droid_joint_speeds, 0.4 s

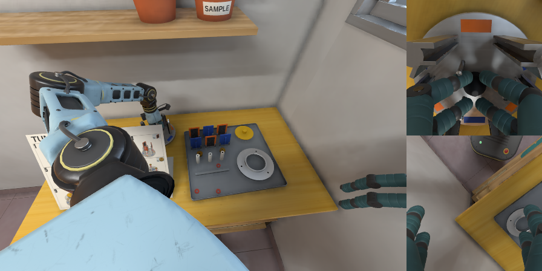R joints -46 147 65 111 -56 80 139, 402 -98 1161, 0 0 -100, -29 96 0, 112, tips 19 -66 131, 19 66 131, -19 66 131, -19 -66 131. L joints 93 100 -125 80 -85 58 -120, 281 630 862, 0 0 -100, -15 -99 0, 6, tips 19 13 129, 19 -9 128, -19 -9 127, -19 9 127. Torso joints 772. Base. Head 49 50. Camera 103 62 1468, 42 49 -77, 76 -65 0

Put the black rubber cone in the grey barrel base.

[0.00, 0.01, 0.00, -0.01, 0.00, 0.00, 0.00, 0.00, 0.000, 0.000, 0.000, 0.000, 0.000, 0.000, 0.000, 0.000, 0.000, 0.000, 0.000, 0.000, 0.00, 0.10, 0.20, 0.09, -0.09, 0.20, 0.02, 0.75, -0.001, 0.019, 0.008, 0.000, -0.049, 0.017, 0.000, -0.047, 0.014, 0.000, 0.037, 0.011, 0.000, 0.000, 0.000, 0.000, 0.00, 0.00]
